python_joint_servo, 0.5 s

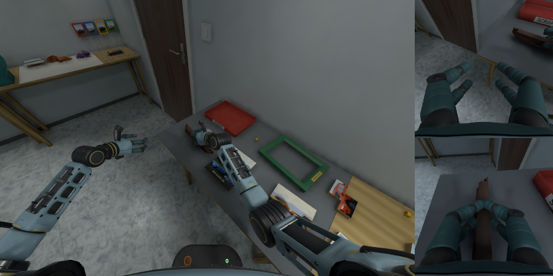R joints 26 -11 -21 70 17 -43 71, 641 62 52, 67 51 -54, 60 -80 0, 0, tips 19 -6 131, 19 7 131, -19 18 131, -19 -20 131. L joints -3 48 -1 107 56 -42 80, 562 325 90, 78 -29 -56, -34 -94 0, 43, tips 19 30 131, 19 -30 131, -19 -30 131, -19 30 131. Torso joints 693. Base. Head 0 48. Camera 133 2 592, 67 0 -74, 0 -100 0
right.servo_j([0.461, -0.187, -0.375, 1.228, 0.294, -0.752, 1.234])
right.gripper.move(0.000)
right.move_thumb(0.019, -0.006, 0.131)
right.move_index(0.019, 0.007, 0.131)
right.move_middle(-0.019, 0.018, 0.131)
right.move_ring(-0.019, -0.020, 0.131)
left.servo_j([-0.058, 0.830, -0.022, 1.872, 0.975, -0.730, 1.400])
left.gripper.move(0.043)
left.move_thumb(0.019, 0.030, 0.131)
left.move_index(0.019, -0.030, 0.131)
left.move_middle(-0.019, -0.030, 0.131)
left.move_ring(-0.019, 0.030, 0.131)
torso.move(0.693)
base.move(0.000, 0.000, 0.000)
head.move(0.001, 0.836)

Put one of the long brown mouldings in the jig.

right.servo_j([0.271, 0.022, -0.367, 1.716, 0.543, -1.040, 1.111])
right.move_thumb(0.019, -0.003, 0.130)
right.move_index(0.019, 0.002, 0.129)
right.move_middle(-0.019, 0.015, 0.130)
right.move_ring(-0.019, -0.015, 0.130)
left.servo_j([-0.059, 0.829, -0.022, 1.872, 0.974, -0.730, 1.400])
left.gripper.move(0.044)
left.move_index(0.019, -0.031, 0.132)
left.move_middle(-0.019, -0.031, 0.132)
left.move_ring(-0.019, 0.031, 0.132)
head.move(0.004, 0.837)
